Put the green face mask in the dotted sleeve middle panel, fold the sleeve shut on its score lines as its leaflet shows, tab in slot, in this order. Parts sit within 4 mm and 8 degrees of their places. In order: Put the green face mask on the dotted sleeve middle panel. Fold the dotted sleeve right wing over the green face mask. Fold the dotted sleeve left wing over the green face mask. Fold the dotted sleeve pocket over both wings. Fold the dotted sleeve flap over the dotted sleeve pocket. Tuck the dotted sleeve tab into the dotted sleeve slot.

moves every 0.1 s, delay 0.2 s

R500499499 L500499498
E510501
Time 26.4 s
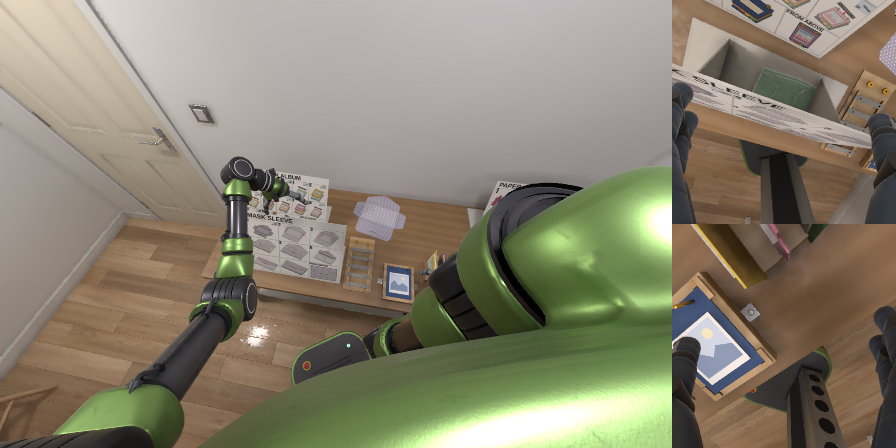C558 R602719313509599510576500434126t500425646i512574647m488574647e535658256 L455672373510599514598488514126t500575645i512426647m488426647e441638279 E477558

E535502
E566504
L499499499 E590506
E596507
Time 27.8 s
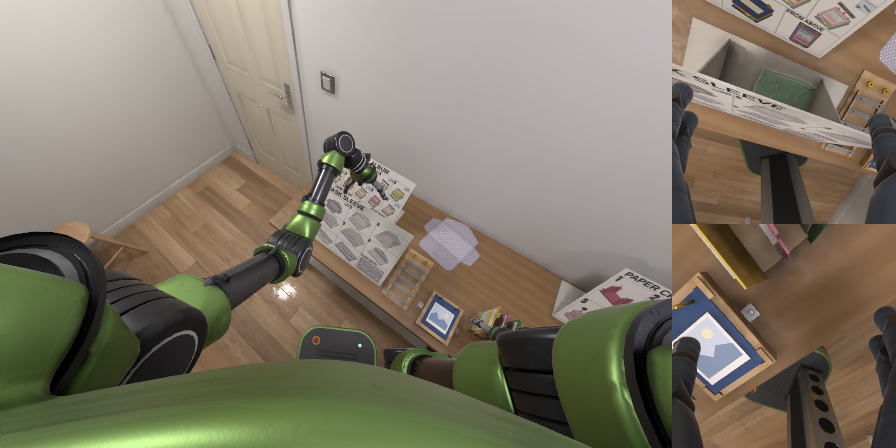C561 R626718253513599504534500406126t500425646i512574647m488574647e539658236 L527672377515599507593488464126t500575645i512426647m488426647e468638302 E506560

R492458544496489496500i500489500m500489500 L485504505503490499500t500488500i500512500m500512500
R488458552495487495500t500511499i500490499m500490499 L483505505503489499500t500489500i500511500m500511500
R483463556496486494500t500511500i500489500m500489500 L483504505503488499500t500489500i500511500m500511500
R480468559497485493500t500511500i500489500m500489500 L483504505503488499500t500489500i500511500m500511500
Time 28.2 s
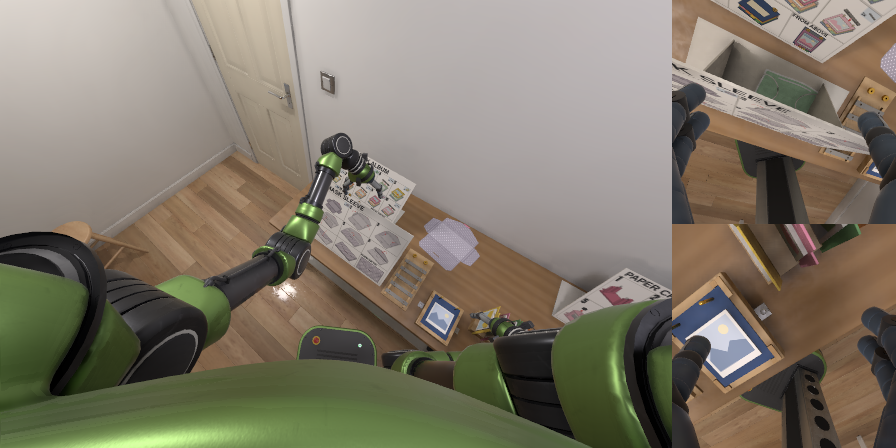C561 R625711260515599502540496408111t500435646i512563647m488563647e538657234 L524672378515598510595488470111t500565646i512437647m488437647e466639300 E506560

R475471559498485493500t500512500i500488500m500488500 L483504505504488499500t500489500i500511500m500511500
R471473559499485493500t500511500i500489500m500489500 L483504504504489499500t500489500i500511500m500511500
R466474557500485493500t500511500i500489500m500489500 L482503504504489499500t500489500i500511500m500511500
R462476555502485493500t500512500i500488500m500488500 L482502504504489499500t500489500i500511500m500511500
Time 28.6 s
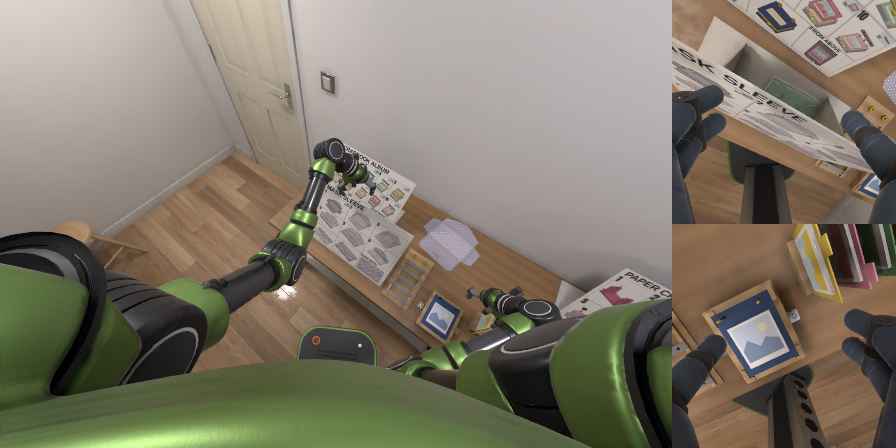C559 R619694286522598500554488417086t500448646i512551647m488551647e540651235 L518668387515598515598488483086t500552646i512449647m488449647e463636303 E506560

R458478552503485494500t500512500i500488500m500488500 L482502503504488499500t500489500i500512500m500512500
R455480550504486494500t500512500i500488500m500488500 L482501503504488499500t500488500i500512500m500512500
R451480547504486495500t500512500i500488500m500488500 L481501503503489498500t500498500i500502500m500502500
R448481544505486495500t500502500i500499500m500499500 L481500503504489498500t500489497i500508498m500508498
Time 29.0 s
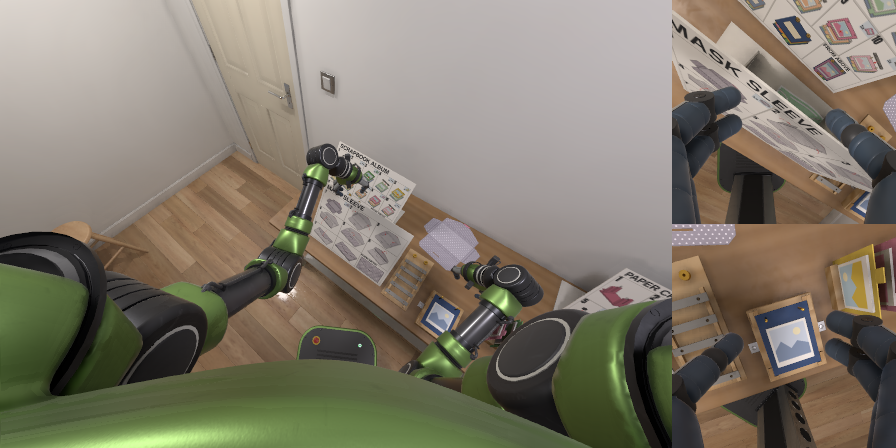C561 R609692297529596504565483426058t500462646i512537647m488537647e543658225 L514675382514597521599487494060t500539646i512462647m488462647e460645293 E506560

R444483540506485496500t500508498i500494499m500494499 L481500502504489498500t500498499i500501499m500501499
R441486537506486496500t500504500i500496500m500496500 L482500502504489498500t500489498i500509499m500509499
R438489532507486497500t500505500i500495500m500495500 L481499502504489498500t500499501i500502501m500502501
R436492528507486498500t500501500i500499500m500499500 L481499502504489498500t500495500i500504500m500504500
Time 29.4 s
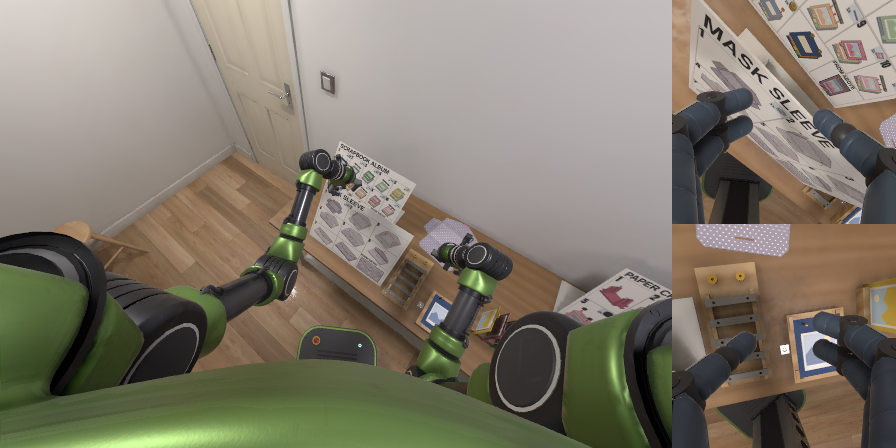C559 R593680320534593513575482437042t500470646i512530647m488530647e547652229 L507669390513596526599485507042t500530644i512470646m488470646e457642295 E506560

R434494523508486499500t500510497i500492498m500492498 L481498501504489498500t500503501i500499501m500499501
R432496519508486499500t500501500i500498500m500498500 L481498500504489498500
R431497515508486500500t500505499i500496499m500496499 L480497500505489498500
R430497511508486501500t500496502i500501501m500501501 L480497500505489497500
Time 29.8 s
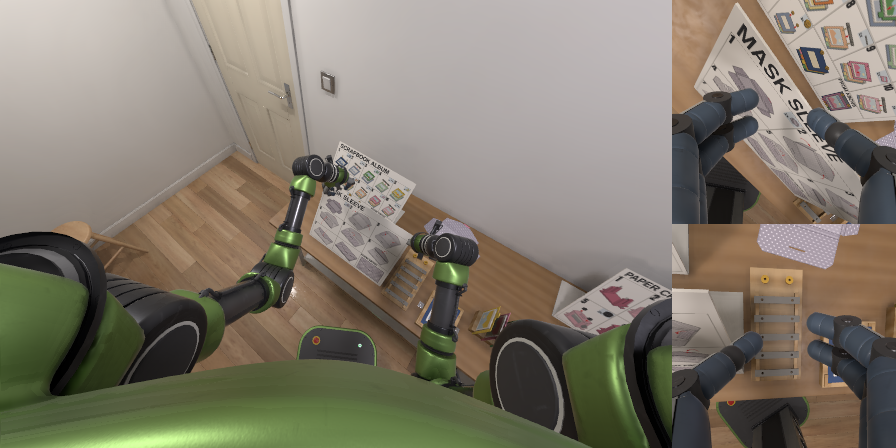C559 R572676330534591525584483448031t500476645i512524646m488524646e551651227 L501669391511594532597482518036t500526645i512473646m488473646e455644290 E506560

R430497507508485502500t500497501 L480496500505489497500
R430496502508485502500 L480495499505489497500
R430496497508486503500 L480495499505489497500
R430496492507486504500 L480494498505489497500
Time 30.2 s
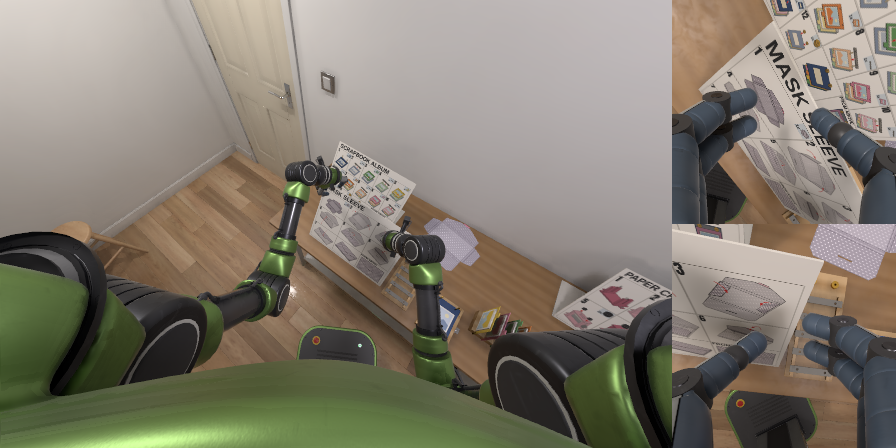C559 R550675335530588537591486460028t500477645i512522646m488522646e555651225 L494668392510592538593478529040t500529645i512472647m488472647e452647285 E506560

R431496487507486505500 L480494498505489497500
R432495484507486506500 L480493497505489497500
R433495480507486506500 L480492497505490497500
R437495478506486506500 L480493497505490498500
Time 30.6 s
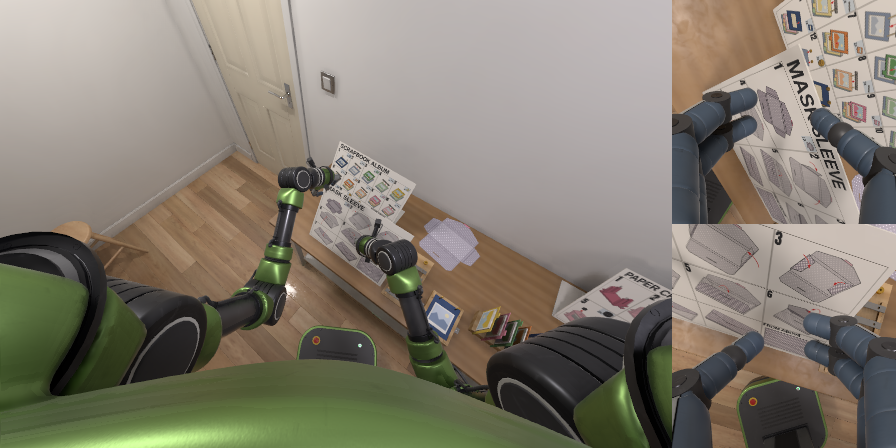C559 R527674334521585548596492474029t500476645i512523647m488523647e561651224 L488667392508590544588473539040t500529645i512472647m488472647e450649280 E506560

R454497482504490504500 L486494498504493498500
R475499489502494503500
R490500495
L499499499
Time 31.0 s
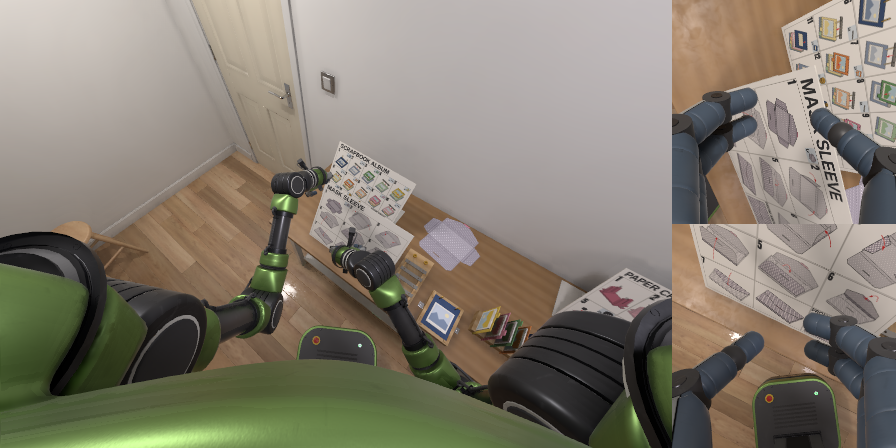C559 R507672328509582556599498487029t500476645i512523647m488523647e565651225 L482665391506587549583468547040t500529645i512472647m488472647e449650276 E506560

hold
hold
hold
R500499499
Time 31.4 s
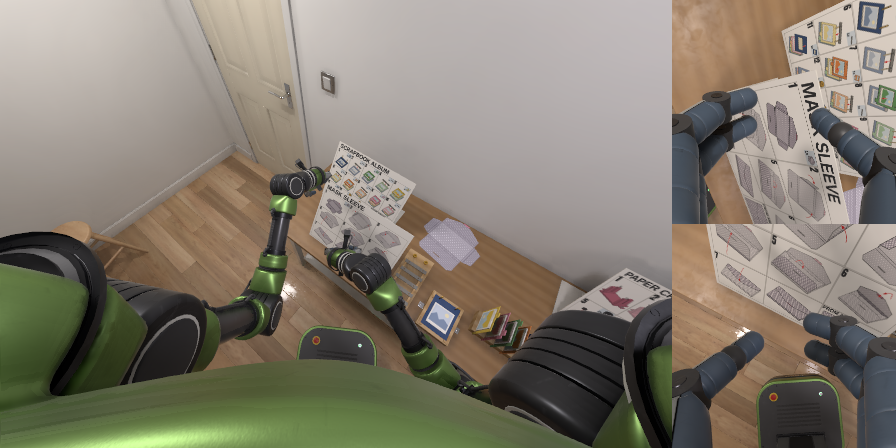C559 R505672327506582557599500489029t500476645i512523647m488523647e566650225 L481664391505587550582468547040t500529645i512472647m488472647e449650275 E506560

L500499498
R500499498 L500499497
hold
L500499498
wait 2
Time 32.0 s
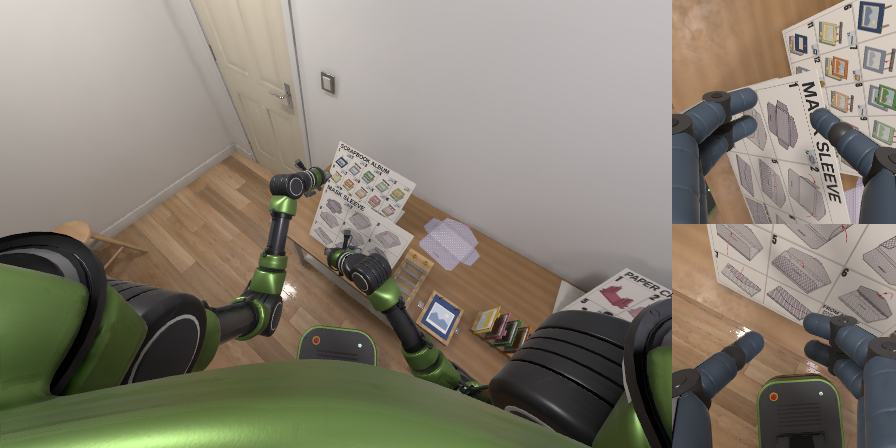C559 R505672327506582557599500490029t500476645i512523647m488523647e566650225 L481664391505587550582468547040t500529645i512472647m488472647e449650275 E506560

hold
B500503498
B500506494
B499510491
B499513489
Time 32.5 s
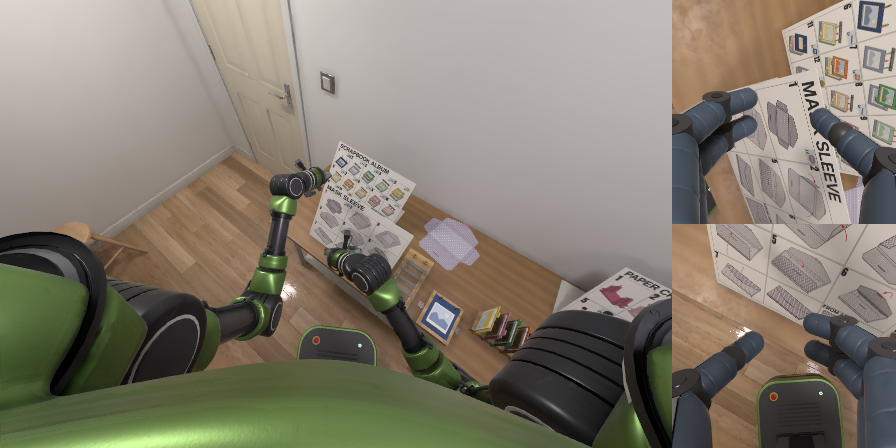C559 R505672327506582557599500489029t500476645i512523647m488523647e566650225 L481664391505587550582468547040t500529645i512472647m488472647e448650275 E506560

R498499499 B499516487
B499519484
B499522481
B499525478
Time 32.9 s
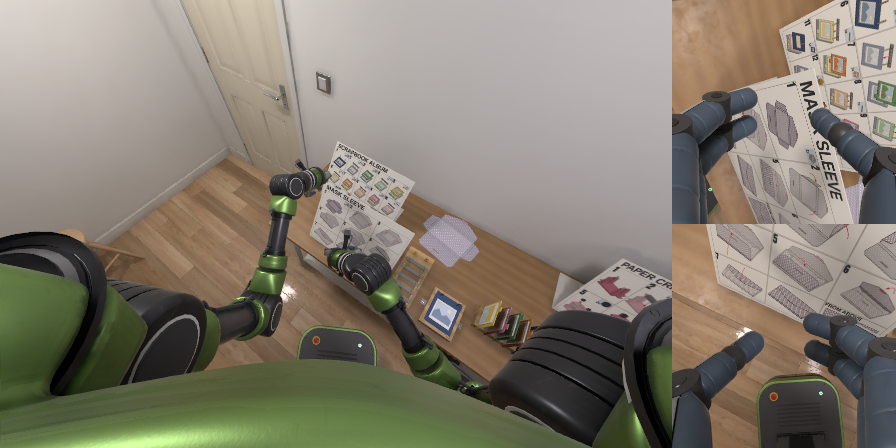C560 R506676322506582557600500490029t500476645i512523647m488523647e569654221 L482668386505587550581468548040t500529645i512472647m488472647e451654269 E506560

B499528475
B499532473
B499535471
B499537468
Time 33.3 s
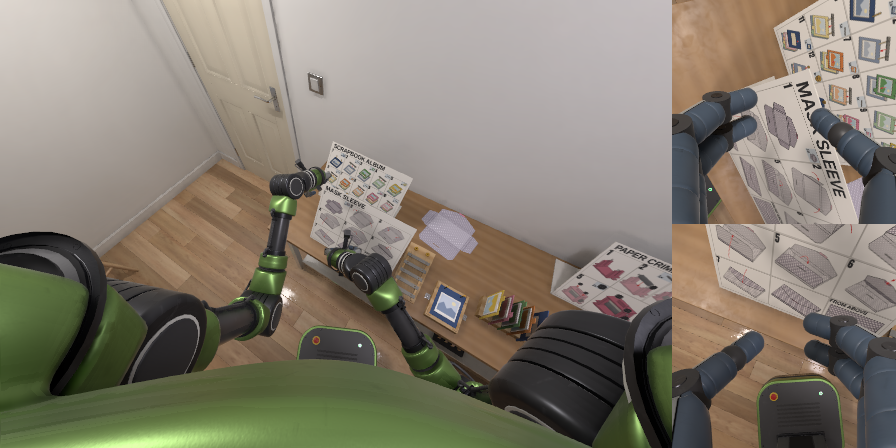C560 R502675324506582557599500489029t500476645i512523647m488523647e564654223 L479667388506587550582468547040t500529645i512472647m488472647e446653272 E506560

B499540465
B499543463
B499545461
B499547459
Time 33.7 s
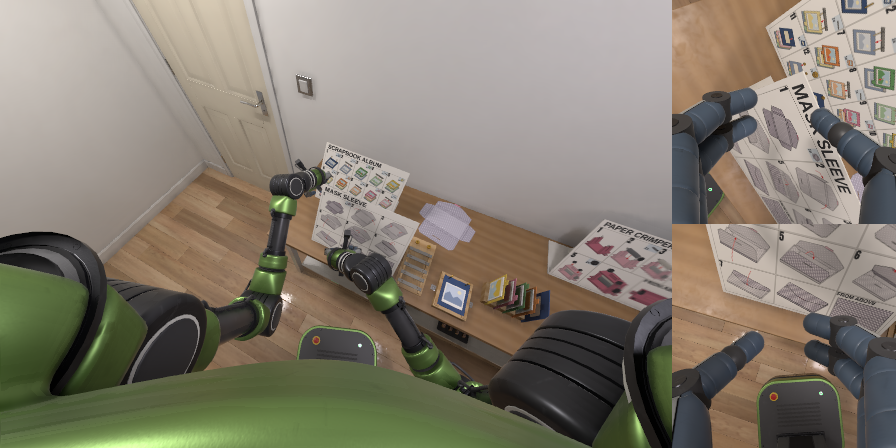C560 R502678320506582557599500489029t500476645i512523647m488523647e565656219 L479670384506587550582468547040t500529645i512472647m488472647e447656267 E506560

B499550457
B499553455
B499555453
B499556451
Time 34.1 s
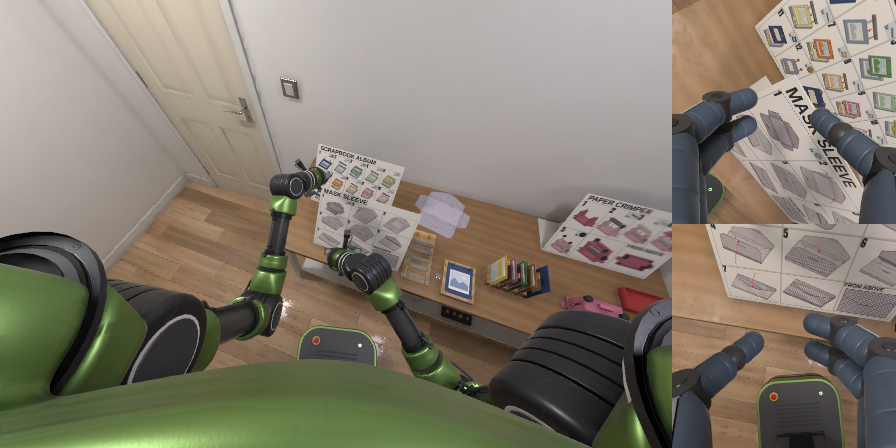C560 R504675322507582557599500488029t500476645i512523647m488523647e566654220 L481668387506587550583468546040t500529645i512472647m488472647e448654270 E506560

B500558449
B500561448
B499563446
B499564445
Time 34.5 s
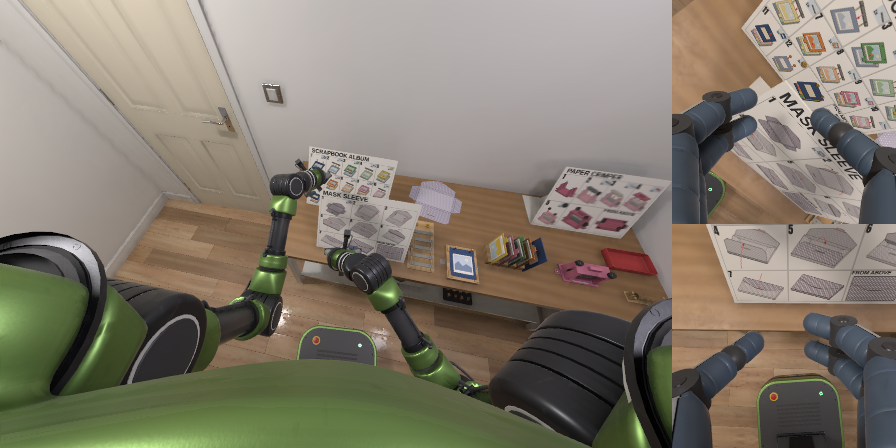C560 R508673325507582557599500488029t500476645i512523647m488523647e571652224 L486665389506587550583468546040t500529645i512472647m488472647e453651273 E506560

B500565444
B500567442
B500568441
B499569440
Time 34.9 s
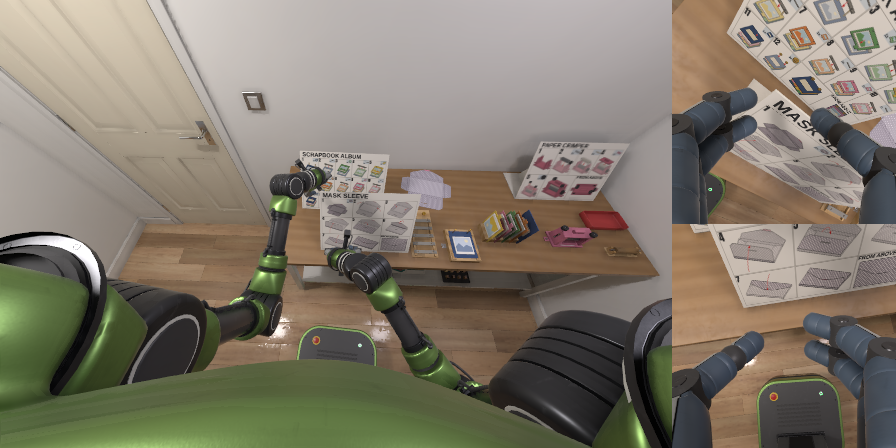C560 R509674325507582557599500488029t500476645i512523647m488523647e572653224 L487667389506587550583468546040t500529645i512472647m488472647e455653273 E506560

B500570440
B500571439
B500572438
B499572437
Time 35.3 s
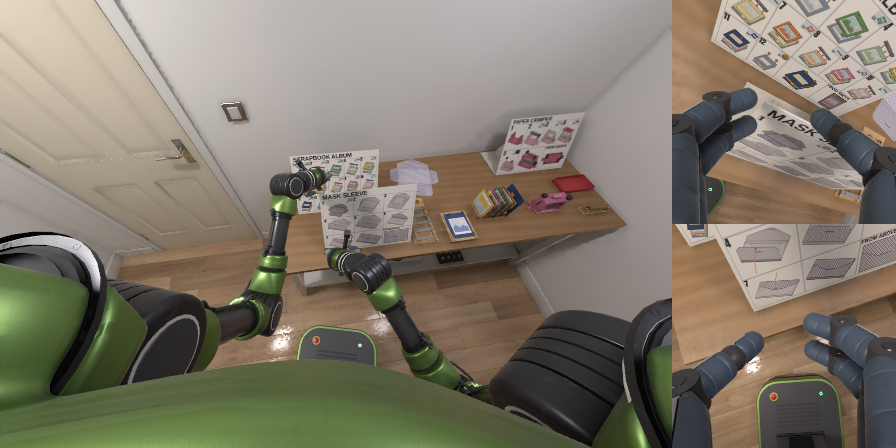C561 R506675324506582557599500489029t500476645i512523647m488523647e570654223 L483668388506587550582468547040t500529645i512472647m488472647e452654271 E506560

B500572437
B500573438
B500573438
B500573437
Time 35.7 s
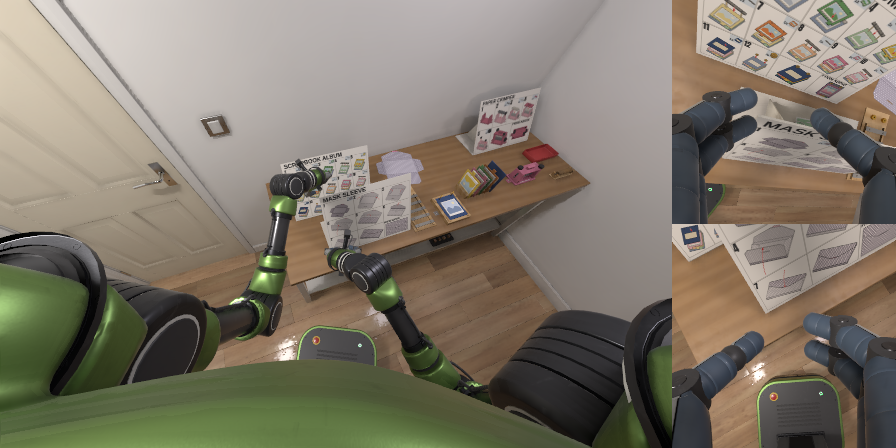C560 R505673326508582557599500486029t500476645i512523647m488523647e567652224 L484666391507587550583468545040t500529645i512472647m488472647e450652274 E506560

B500573437
B500572437
B500571438
B500571439
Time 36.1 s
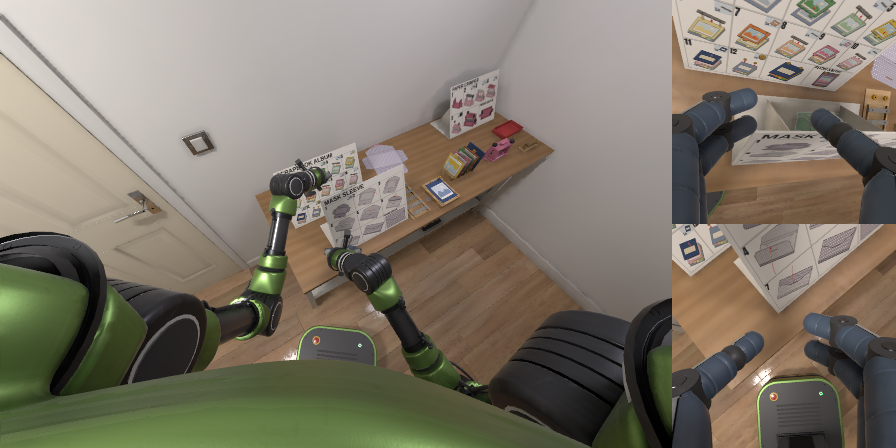C561 R503673322507582557599500488029t500476645i512523647m488523647e567651221 L481665387506587550583468546040t500529645i512472647m488472647e449651270 E506560

B499571439
B500569440
B500568441
B500567442
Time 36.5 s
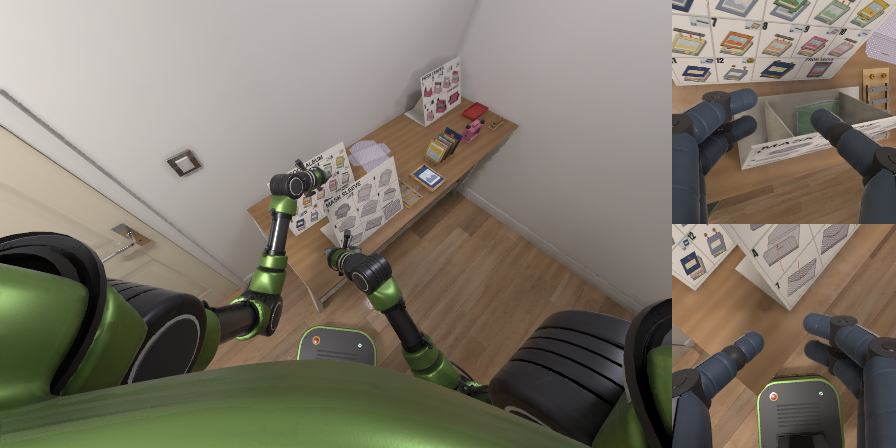C560 R505675326507582557599500488029t500476645i512523647m488523647e568653224 L482667390506587550583468546040t500529645i512472647m488472647e450653273 E506560

B499566443
B499564445
B499563446
B500561447
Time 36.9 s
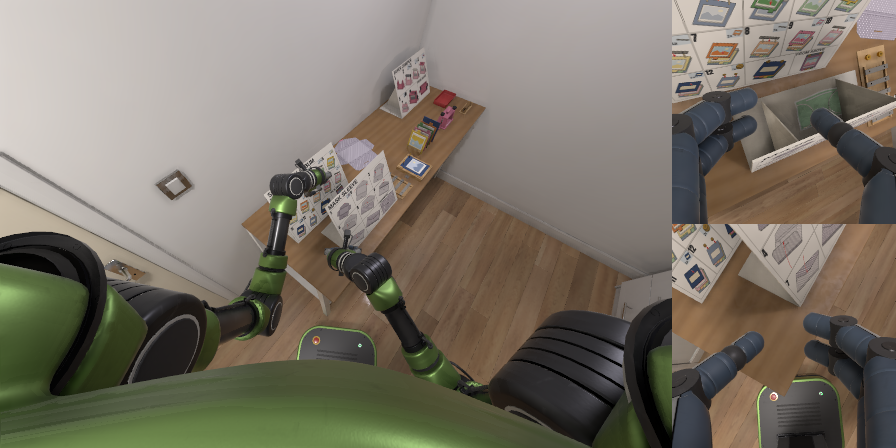C560 R503675325508582557599500487029t500476645i512523647m488523647e565653223 L481667390507587550583468545040t500529645i512472647m488472647e448653273 E506560

B500559449
B499557451
B499555453
B499553454
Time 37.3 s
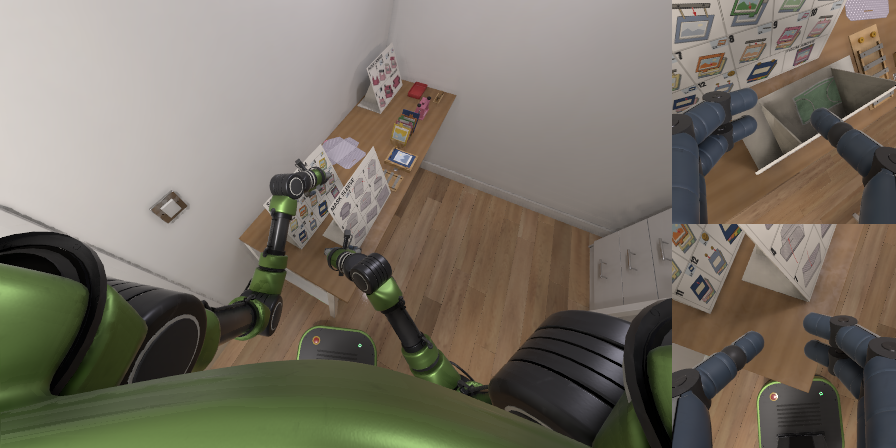C560 R502676328507582557599500487029t500476645i512523647m488523647e565654226 L480668392507587550583468546040t500529645i512472647m488472647e447654276 E506560

B499551456
B499548458
B499545461
B499543463
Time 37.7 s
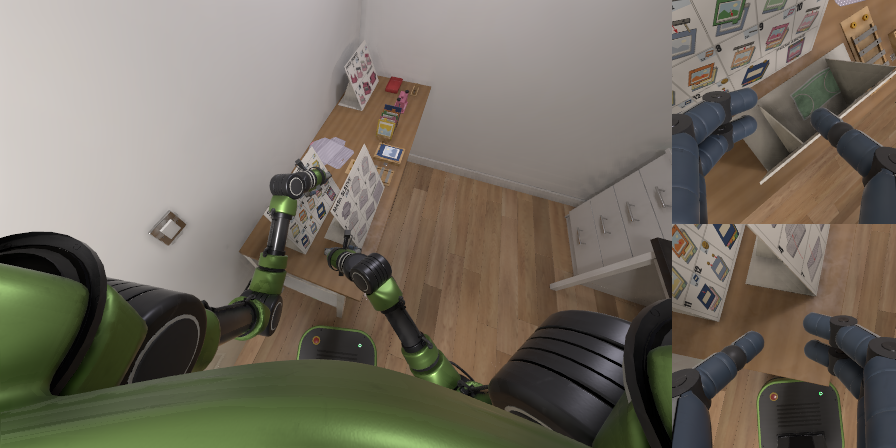C560 R504678326507582557599500488029t500476645i512523647m488523647e567656225 L481670390506587550582468546040t500529645i512472647m488472647e449656274 E506560

B499541465
B499538467
B499535470
B499532473
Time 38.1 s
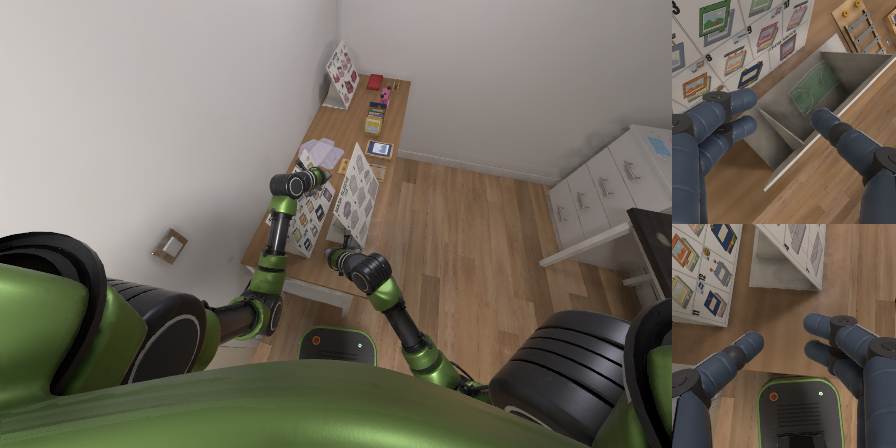C560 R506674327506582557599500489029t500476645i512523647m488523647e569652225 L482666391506587550582468547040t500529645i512472647m488472647e451652274 E506560

B499529475
B499526477
B499522480
B499519483
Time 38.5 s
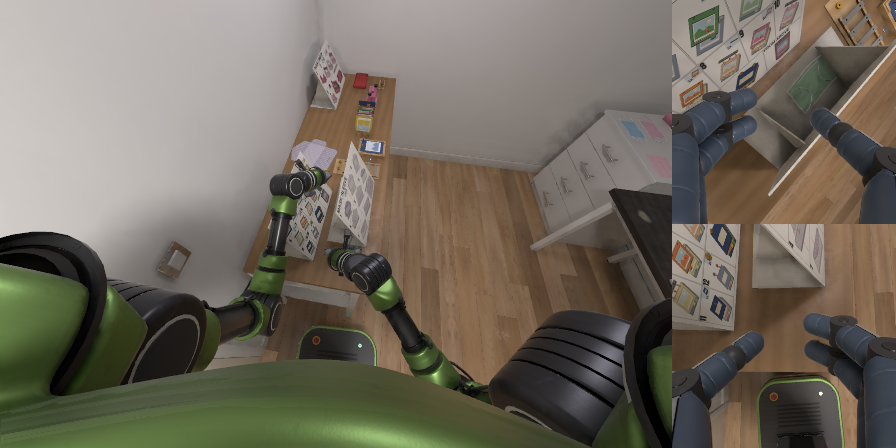C560 R502672324507582557599500488029t500476645i512523647m488523647e564651222 L480665388506587550582467546040t500529645i512472647m488472647e447651272 E506560

B499517486
B499514489
B499510491
B500506494
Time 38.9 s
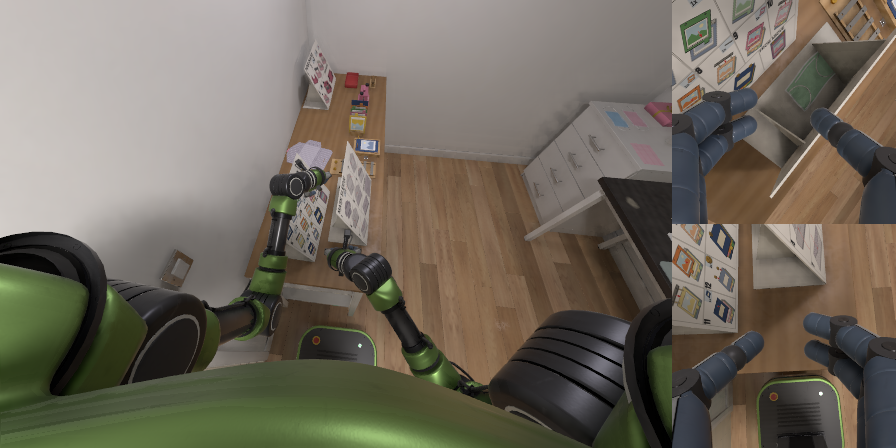C560 R510674326506582557599500489029t500476645i512523647m488523647e571653224 L486667390506587550582468547040t500529645i512472647m488472647e454653274 E506560

B500504497
hold
B501500500
B503499500
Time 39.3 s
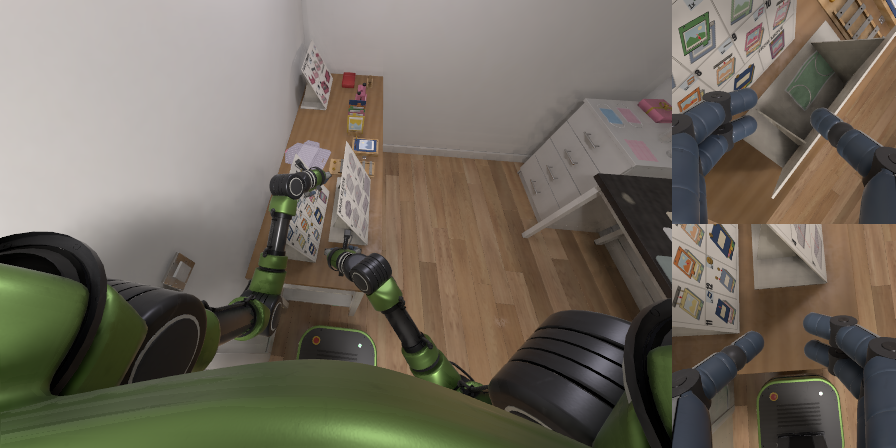C560 R506675326506582557599500490029t500476645i512523647m488523647e568654224 L482668390506587550582468548040t500529645i512472647m488472647e450654273 E506560

B505500500
B506500500
B507500500
B509500500
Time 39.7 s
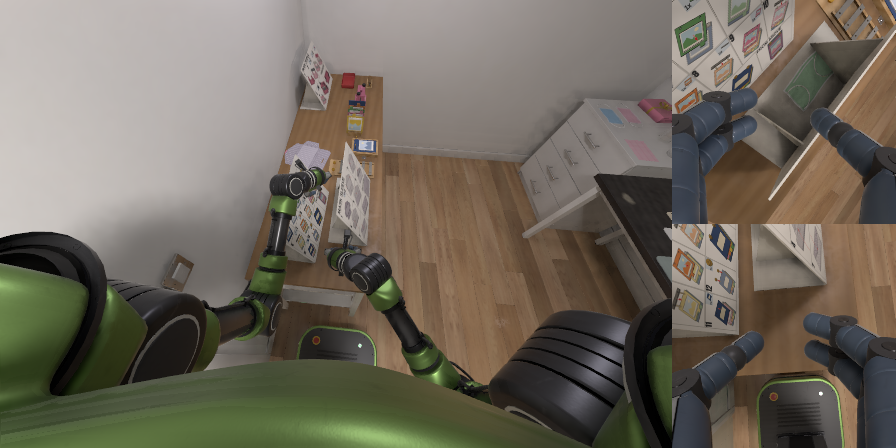C560 R505672322506582557599500489029t500476645i512523647m488523647e566651220 L482664386506587550582468547040t500529645i512472647m488472647e449650270 E506560

B510500500
B510500500
B510500500
B510500500
